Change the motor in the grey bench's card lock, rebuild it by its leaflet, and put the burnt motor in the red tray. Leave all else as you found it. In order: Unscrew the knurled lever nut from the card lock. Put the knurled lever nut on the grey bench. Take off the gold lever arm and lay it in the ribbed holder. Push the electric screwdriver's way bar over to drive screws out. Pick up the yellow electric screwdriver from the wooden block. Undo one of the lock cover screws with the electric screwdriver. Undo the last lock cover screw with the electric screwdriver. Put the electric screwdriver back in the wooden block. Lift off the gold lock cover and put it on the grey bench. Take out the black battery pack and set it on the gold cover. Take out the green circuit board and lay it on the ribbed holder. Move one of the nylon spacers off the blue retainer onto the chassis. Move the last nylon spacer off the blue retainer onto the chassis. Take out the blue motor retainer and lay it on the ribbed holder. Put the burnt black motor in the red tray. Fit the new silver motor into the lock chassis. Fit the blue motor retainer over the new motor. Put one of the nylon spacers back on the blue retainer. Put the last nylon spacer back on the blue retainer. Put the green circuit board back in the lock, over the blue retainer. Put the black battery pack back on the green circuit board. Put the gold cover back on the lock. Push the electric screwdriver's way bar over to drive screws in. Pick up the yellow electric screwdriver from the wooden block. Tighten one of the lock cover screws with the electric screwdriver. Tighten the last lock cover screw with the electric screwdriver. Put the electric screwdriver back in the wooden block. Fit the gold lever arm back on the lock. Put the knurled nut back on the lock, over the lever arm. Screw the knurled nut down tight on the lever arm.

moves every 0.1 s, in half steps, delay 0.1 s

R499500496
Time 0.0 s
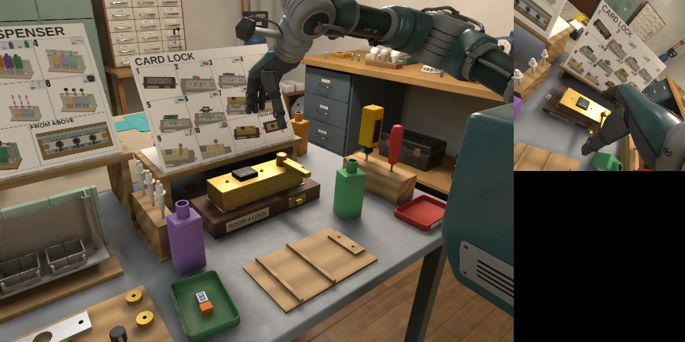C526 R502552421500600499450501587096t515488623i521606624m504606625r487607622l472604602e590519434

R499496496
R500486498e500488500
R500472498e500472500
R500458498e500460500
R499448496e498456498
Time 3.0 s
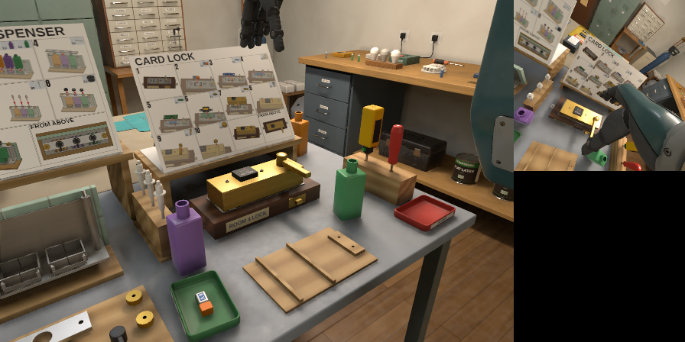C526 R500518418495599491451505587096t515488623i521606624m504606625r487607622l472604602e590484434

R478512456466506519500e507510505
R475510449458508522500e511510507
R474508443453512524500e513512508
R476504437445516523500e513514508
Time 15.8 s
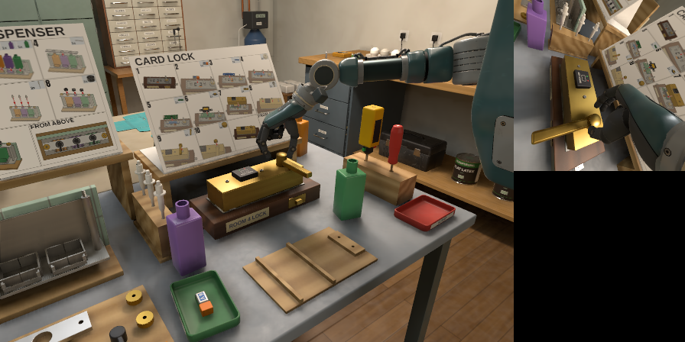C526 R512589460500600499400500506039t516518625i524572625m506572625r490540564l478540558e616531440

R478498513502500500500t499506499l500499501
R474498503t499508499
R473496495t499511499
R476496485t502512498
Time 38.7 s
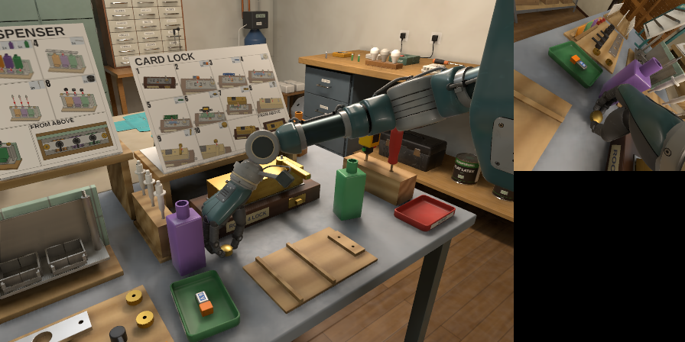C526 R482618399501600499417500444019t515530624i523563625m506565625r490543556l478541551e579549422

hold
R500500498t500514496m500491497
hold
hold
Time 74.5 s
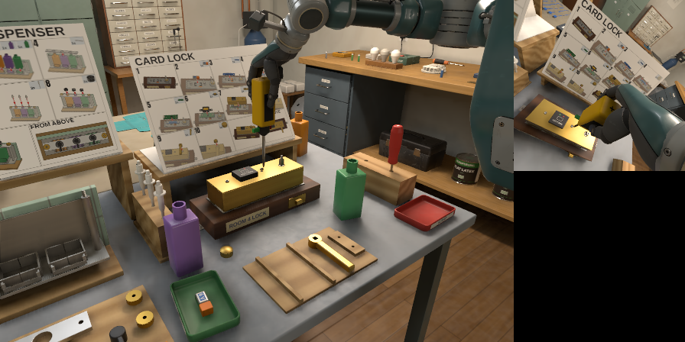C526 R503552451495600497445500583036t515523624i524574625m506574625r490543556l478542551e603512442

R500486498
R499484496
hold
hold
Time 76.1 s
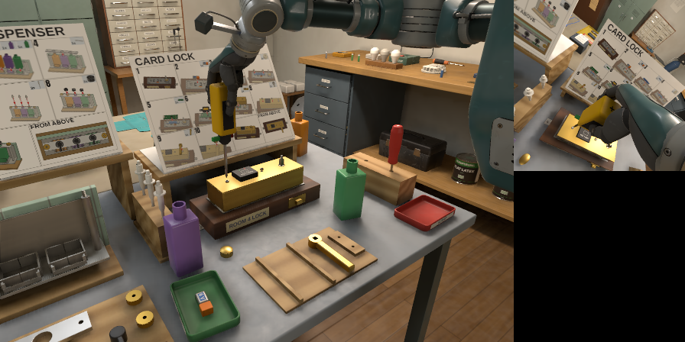C526 R481552436495600496445500583036t515523624i524574625m506574625r490543556l478542551e580511434

hold
R501500494
R501502494
R501504494
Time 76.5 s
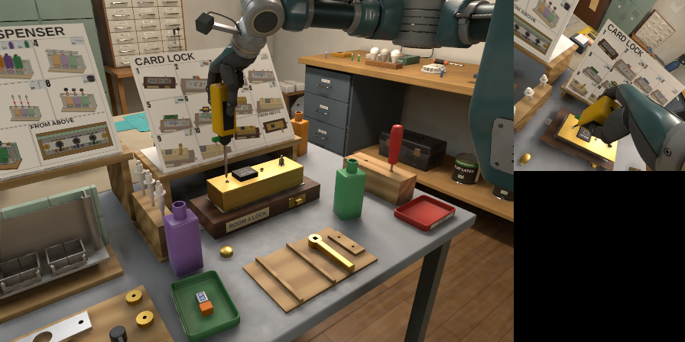C526 R481553436495600496444500583036t515523624i524574625m506574625r490543556l478542551e580511434

R501502496
R499502496
R500502498
hold
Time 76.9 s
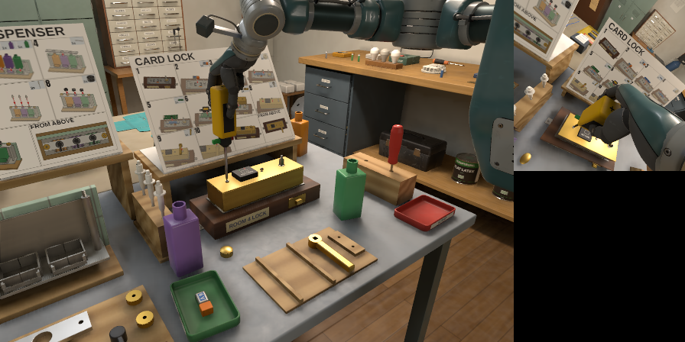C526 R481554435495600497444500583036t515523624i524574625m506574625r490543556l478542551e580512434

R502500498
hold
hold
R499498496
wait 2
R500502498
R500506498
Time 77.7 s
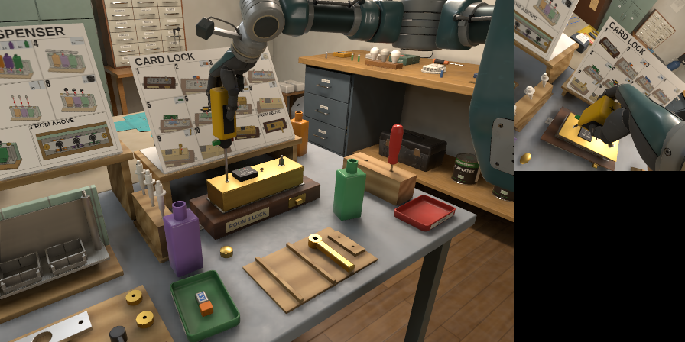C526 R481554435495600497444500583036t515523624i524574625m506574625r490543556l478542551e580512434

R499508496
R499510496
R500510498
hold
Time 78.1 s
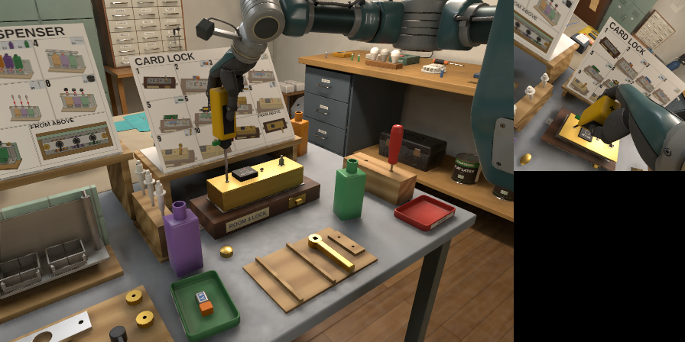C526 R481555435494600497444500583036t515523624i524574625m506574625r490543556l478542551e580513434

hold
hold
hold
hold
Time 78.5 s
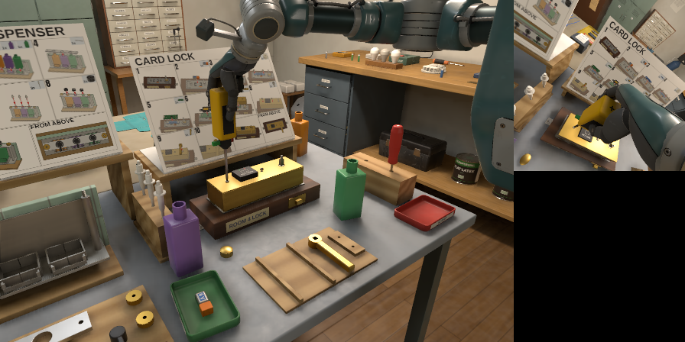C526 R481555435494600497445500583036t515523624i524574625m506574625r490543556l478542551e580513434

hold
R501510496
hold
R502508498
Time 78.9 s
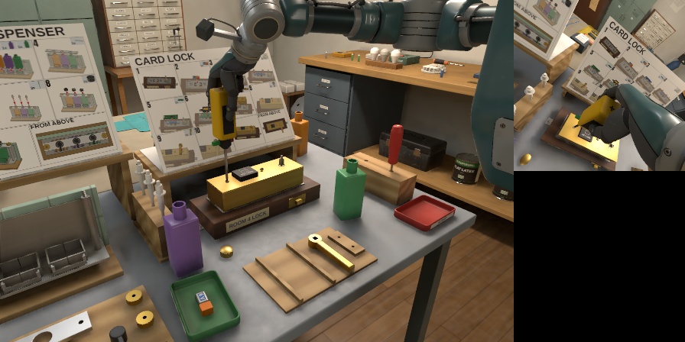C526 R481555435494600497445500583036t515523624i524574625m506574625r490543556l478542551e580513434

hold
hold
R499510496
hold
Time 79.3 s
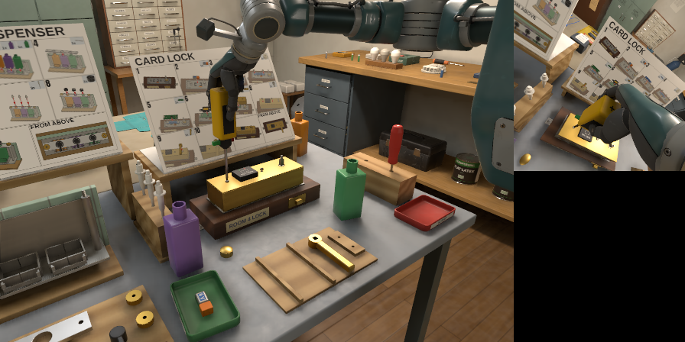C526 R481555435494600497445500583036t515523624i524574625m506574625r490543556l478542551e580513434

R499508496
hold
hold
hold
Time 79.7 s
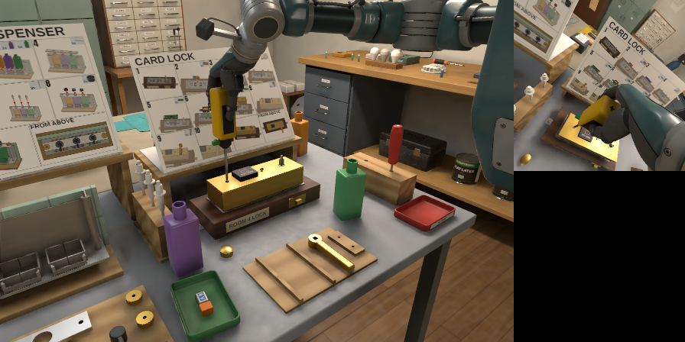C526 R481555435494600497445500583036t515523624i524574625m506574625r490543556l478542551e580513434

hold
hold
hold
hold
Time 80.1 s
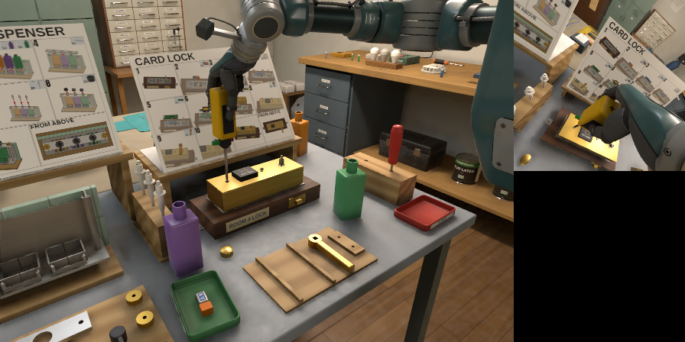C526 R481554435494600497445500583036t515523624i524574625m506574625r490543556l478542551e580513434

R501508496
Rt500528491m500488497
hold
hold
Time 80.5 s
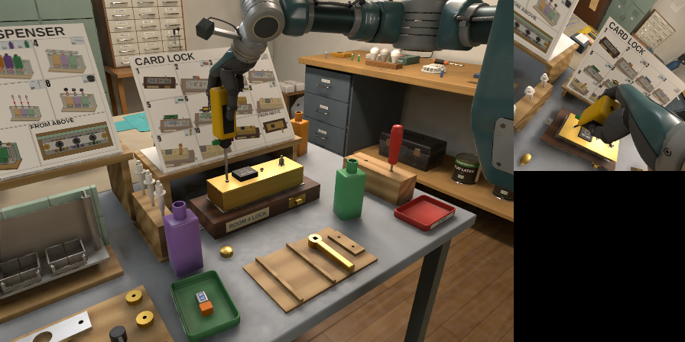C526 R481554435494600497445500583036t515523624i524574625m506574625r490543556l478542551e580513434

hold
hold
hold
hold
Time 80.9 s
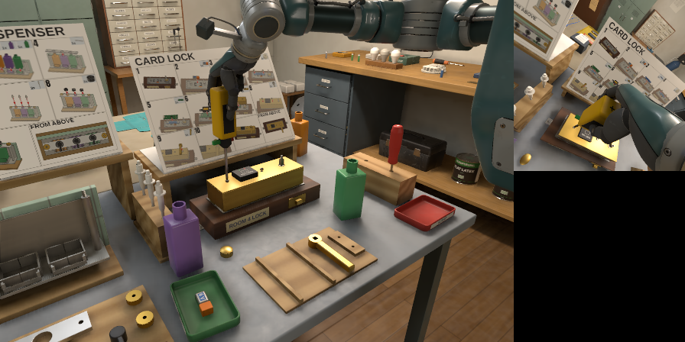C526 R481554435494600497445500583036t514523624i524574625m506574625r490543556l478542551e580513434

hold
R500508498
hold
hold
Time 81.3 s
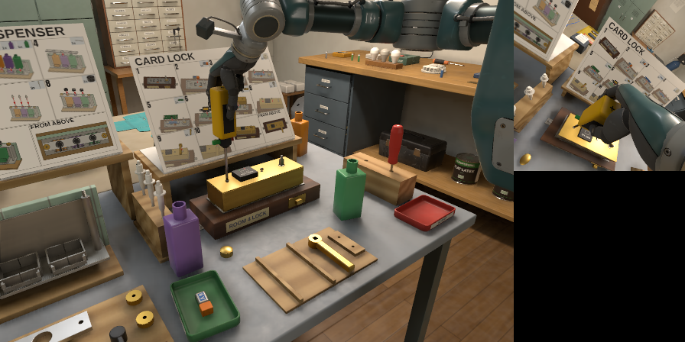C526 R481554435494600497445500583036t514523624i524574625m506574625r490543556l478542551e580513434

hold
hold
hold
R501508496
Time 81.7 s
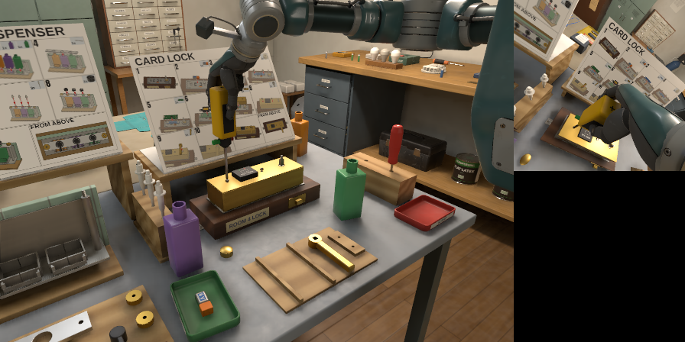C526 R481554435494600497445500583036t514523624i524574625m506574625r490543556l478542551e580513434

hold
hold
hold
hold
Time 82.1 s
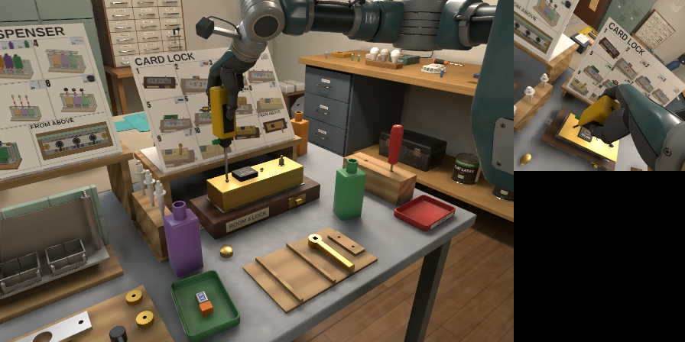C526 R481554435494600497445500583036t514523624i524574625m506574625r490543556l478542551e580513434

Rt502528491
hold
hold
hold
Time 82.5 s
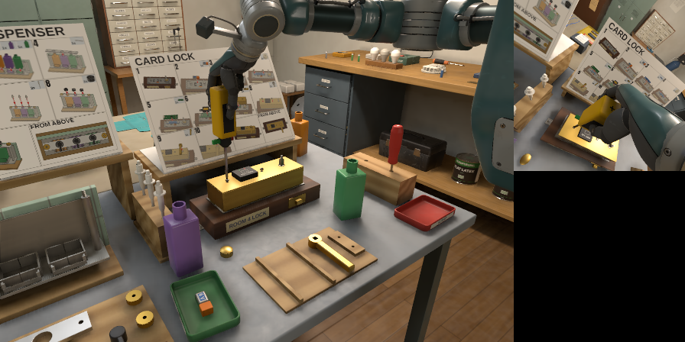C526 R481554435494600497445500583036t515523624i524574625m506574625r490543556l478542551e580513434

hold
hold
R502508498
hold
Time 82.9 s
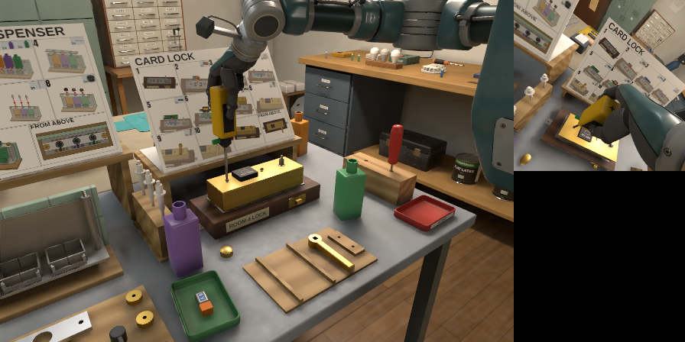C526 R481554435494600497445500583036t514523624i524574625m506574625r490543556l478542551e580513434

hold
hold
hold
hold
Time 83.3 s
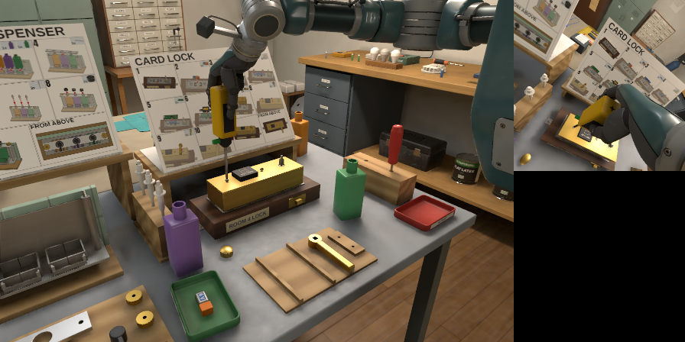C526 R481554435494600497444500583036t514523624i524574625m506574625r490543556l478542551e580513434

hold
hold
hold
hold
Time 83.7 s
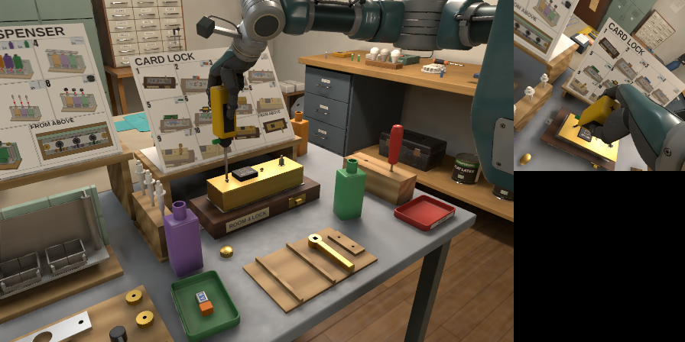C526 R481554435494600497444500583036t514523624i524574625m506574625r490543556l478542551e580513434

hold
hold
hold
hold
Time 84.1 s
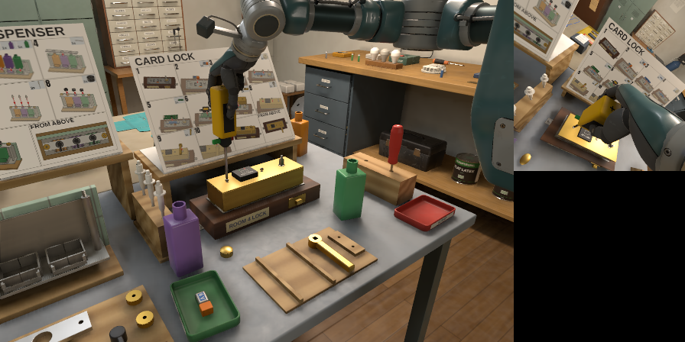C526 R481554435494600497444500583036t514523624i524574625m506574625r490543556l478542551e580513434

hold
Rt503528491m499487497
hold
hold
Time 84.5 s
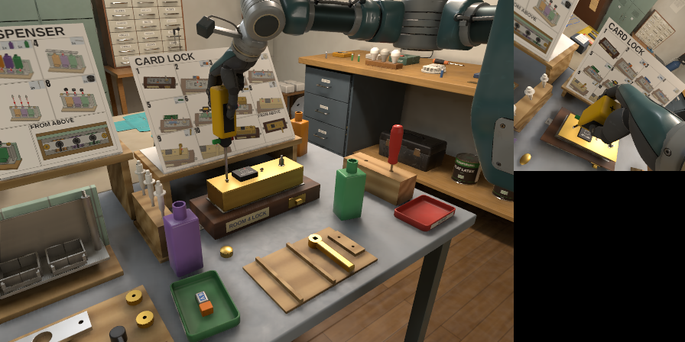C526 R481554435494600497444500583036t515523624i524574625m506574625r490543556l478542551e580513434

hold
hold
hold
hold
